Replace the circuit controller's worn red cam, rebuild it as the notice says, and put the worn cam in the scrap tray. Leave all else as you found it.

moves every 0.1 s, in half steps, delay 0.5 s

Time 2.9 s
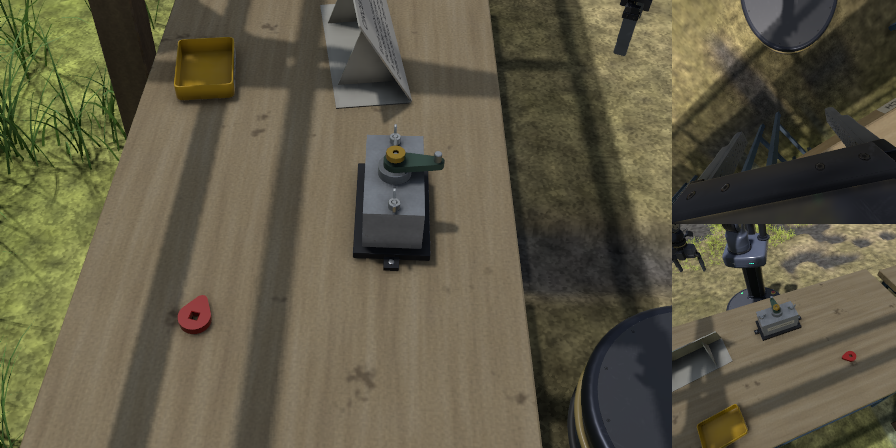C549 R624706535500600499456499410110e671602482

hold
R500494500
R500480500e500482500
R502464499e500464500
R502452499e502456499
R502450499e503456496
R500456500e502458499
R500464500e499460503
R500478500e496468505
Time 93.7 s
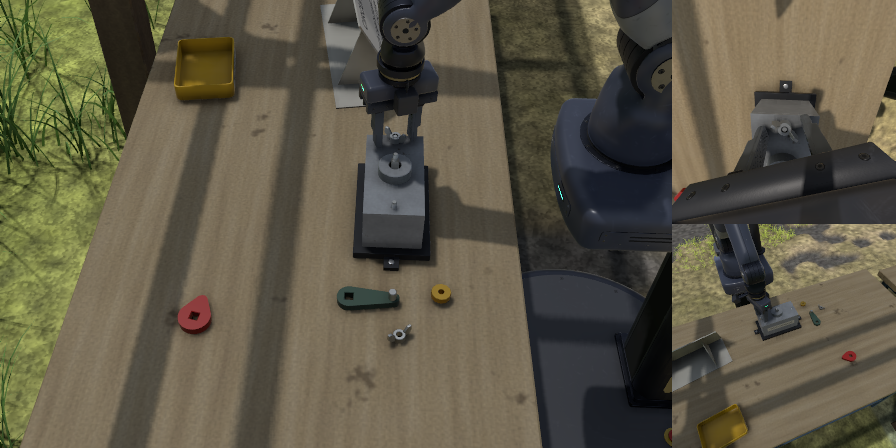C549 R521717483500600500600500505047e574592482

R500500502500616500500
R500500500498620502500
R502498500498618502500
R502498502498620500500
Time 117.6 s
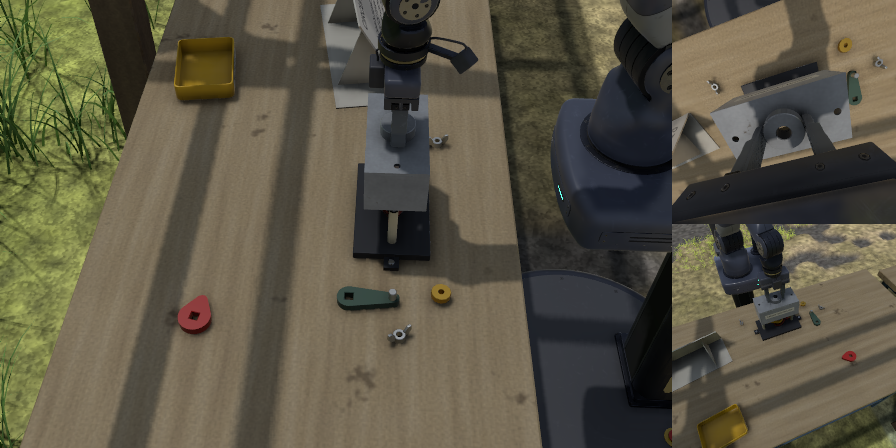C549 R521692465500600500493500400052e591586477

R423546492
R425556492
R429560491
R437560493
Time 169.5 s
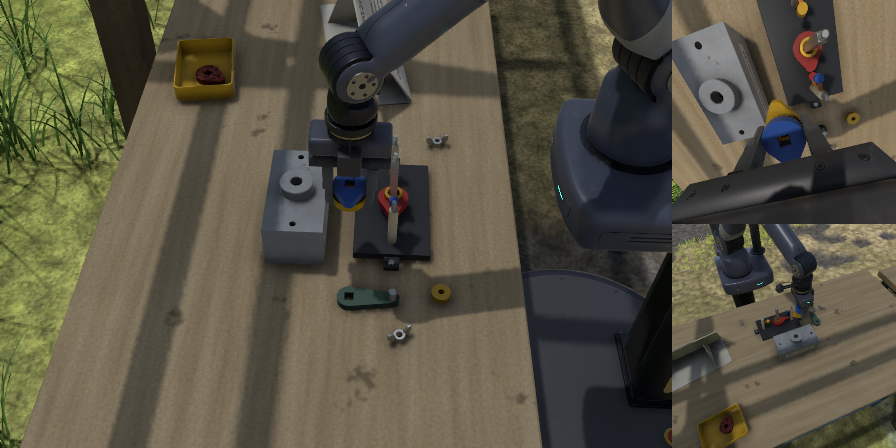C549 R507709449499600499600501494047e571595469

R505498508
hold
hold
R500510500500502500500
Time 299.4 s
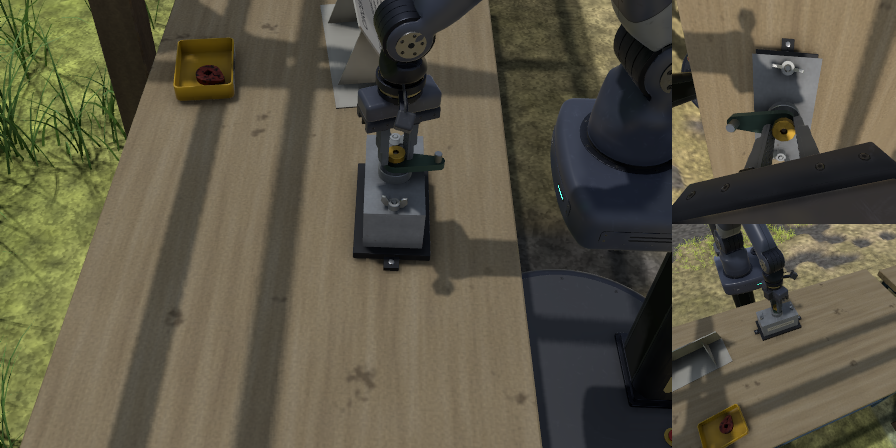C549 R520711465500600501402500482029e578591475

R502498502500520502500
R502498502500514500500
R502498502500514500500
R502498502500514500500
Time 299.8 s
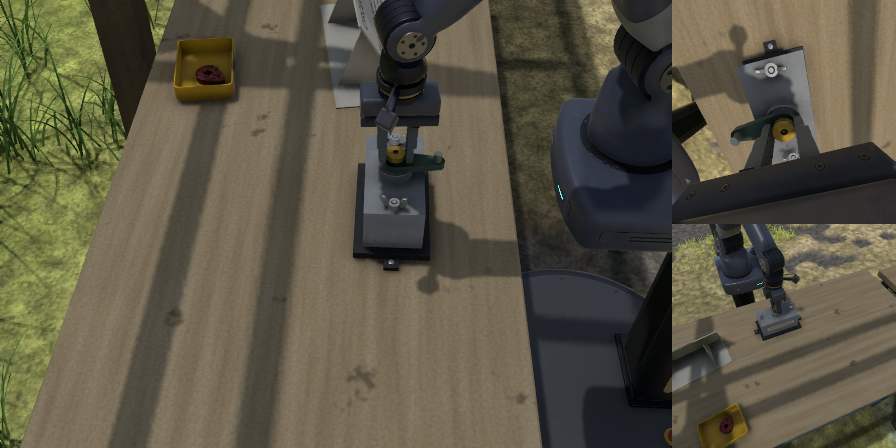C549 R521711464500600500401500510029e578591475

R502498502500514500500
R502498502500516500500
R502498502500516500500
R502498502500498500500
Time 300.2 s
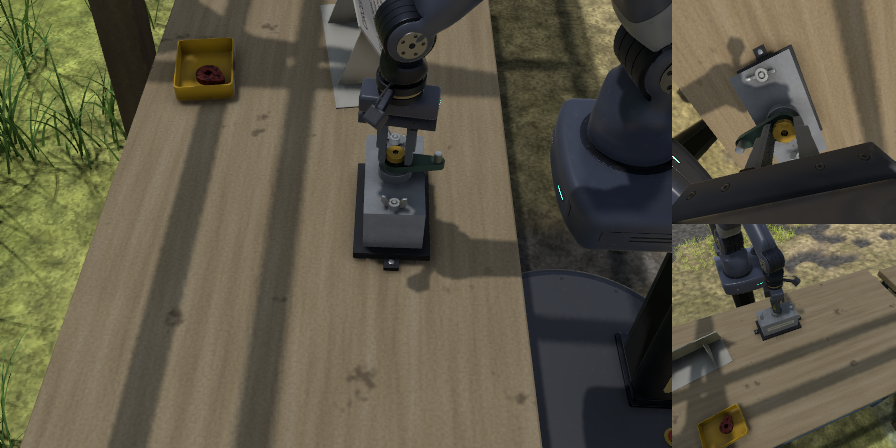C549 R520711464500600500402500521028e578591475

hold
hold
hold
hold
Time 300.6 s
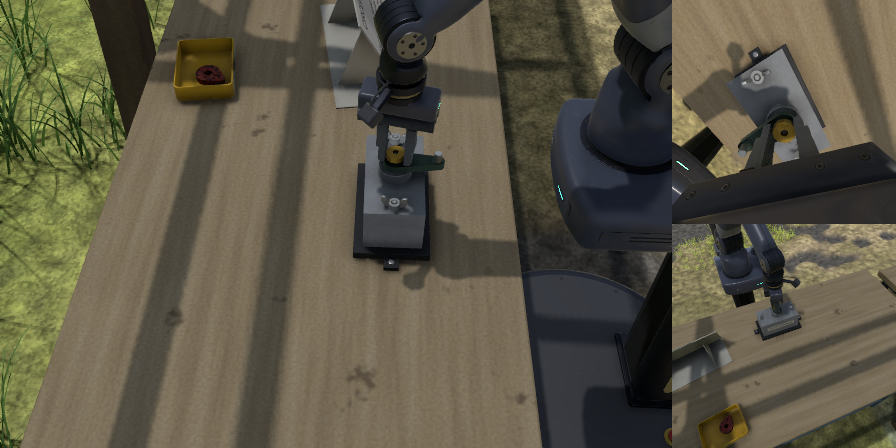C549 R520711464500600500405500531028e578591475

R502498502500498500516
hold
hold
hold
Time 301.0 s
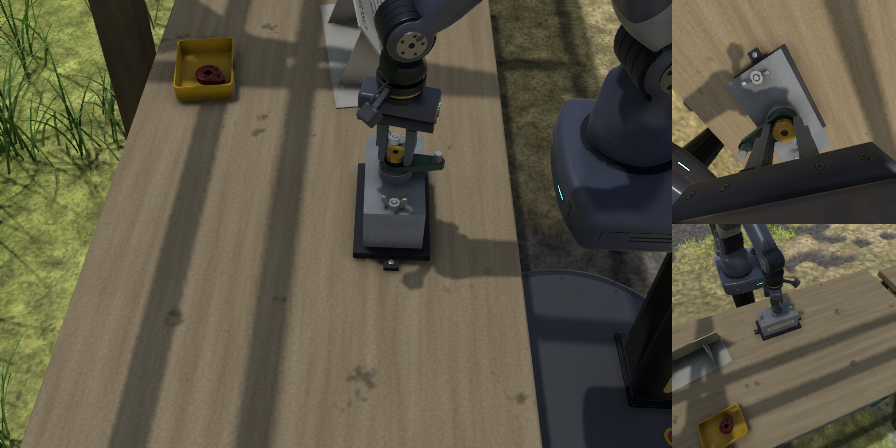C549 R520711464500600500404500529028e578591475

R500496500
R500482500
R502462502500498500500
R510438503500482500500
R519422504500464500536
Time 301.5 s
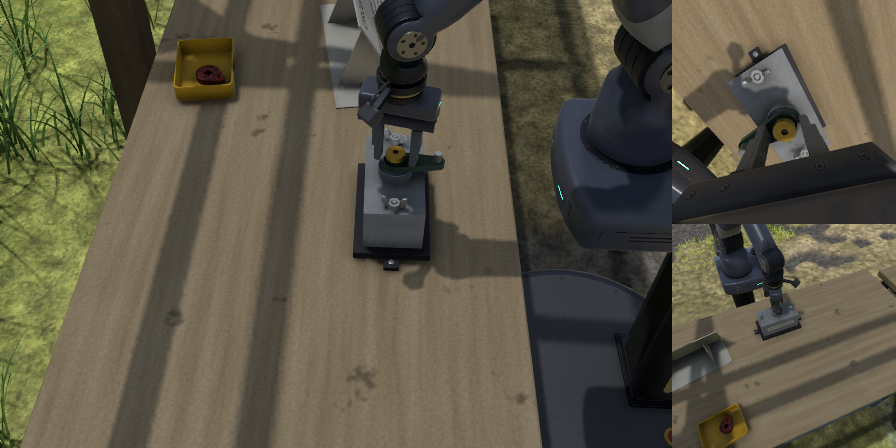C549 R521710465500600500404500528044e578591475

R531418507500438500500
R541426510500414500500
R547438511502404500500
R545446509502406500500
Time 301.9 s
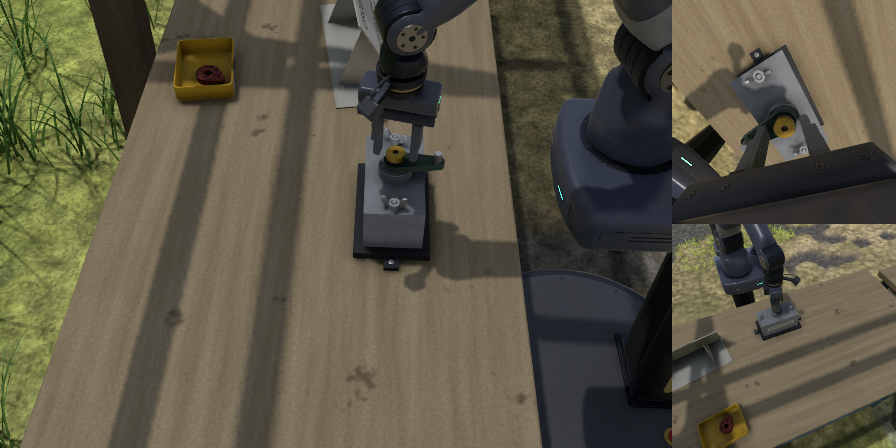C549 R521705465500600500403500526044e584588476

R535462506500428498500
R523476506500452498500
R511488505500474500500
hold
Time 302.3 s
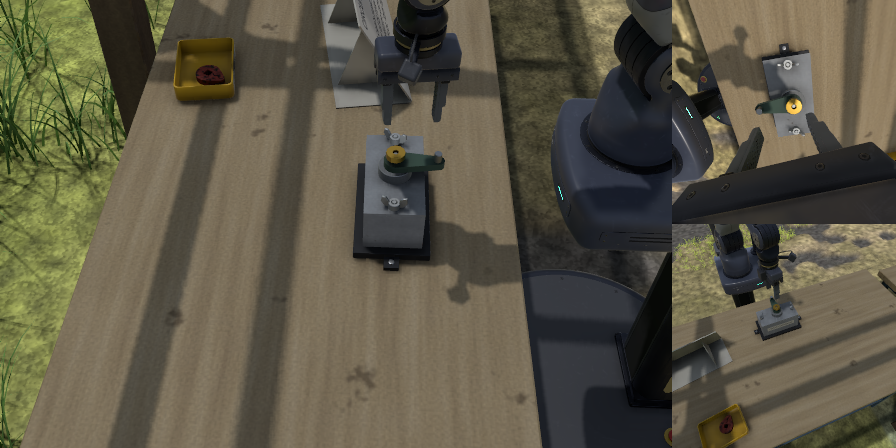C549 R528688466500600500404499473070e601583479

hold
R500500500
hold
hold
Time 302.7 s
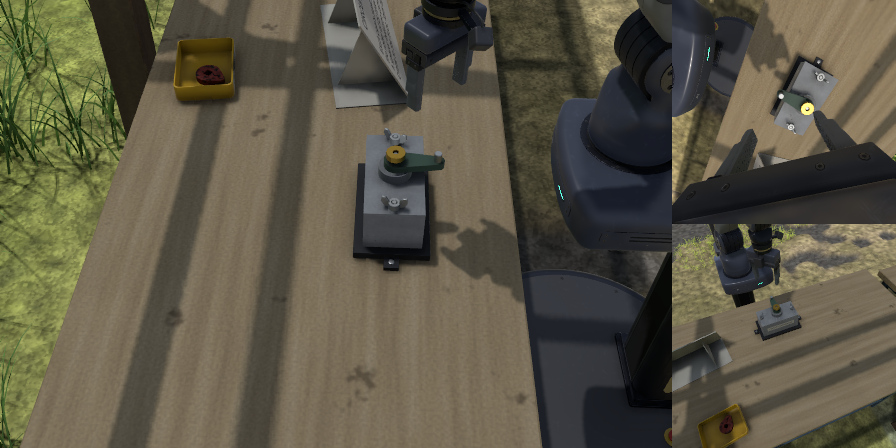C549 R535680467500600500427499432080e609582480

hold
hold
hold
hold
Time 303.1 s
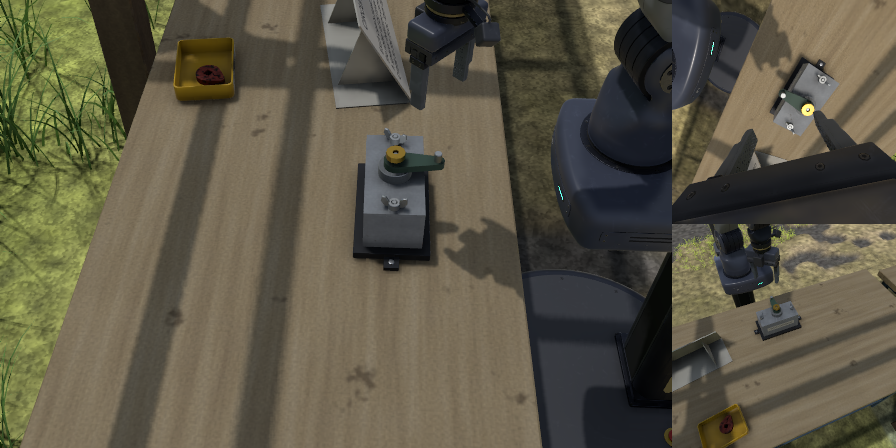C549 R535680467500600500428499431080e609582480

hold
hold
hold
hold
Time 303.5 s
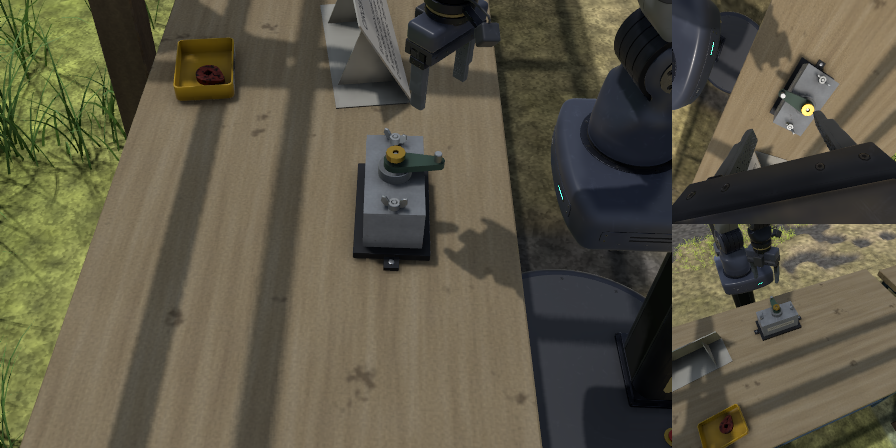C549 R535680467500600500428499431080e609582480

hold
hold
hold
hold
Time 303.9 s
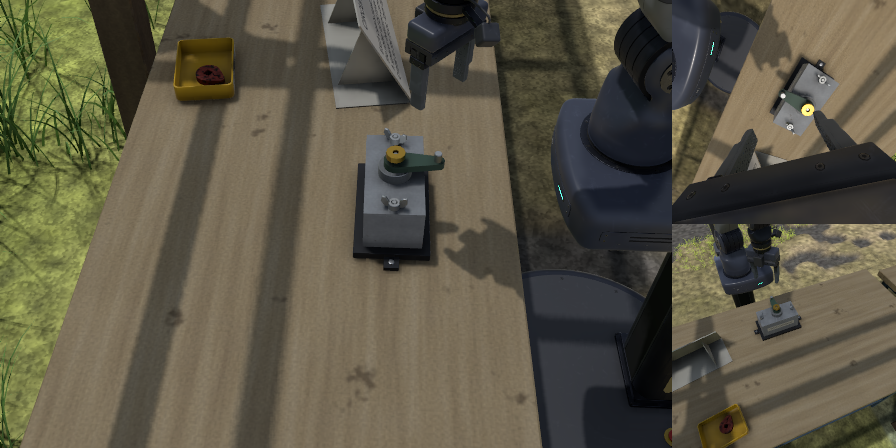C549 R535680467500600500428499431080e609582480

done
